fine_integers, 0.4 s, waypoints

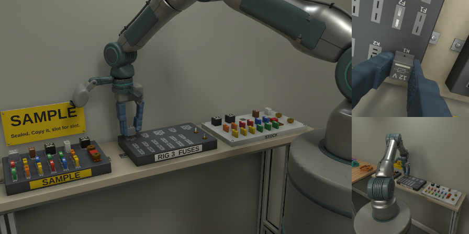R 684 209 44, -1 0 -100, 19 98 0, 26. Base. Camera -322 745 489, 76 -56 -34, -59 -80 -2
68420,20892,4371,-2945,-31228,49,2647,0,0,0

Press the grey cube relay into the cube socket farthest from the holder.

68418,20890,3545,-2943,-31234,58,0,-4,25,1
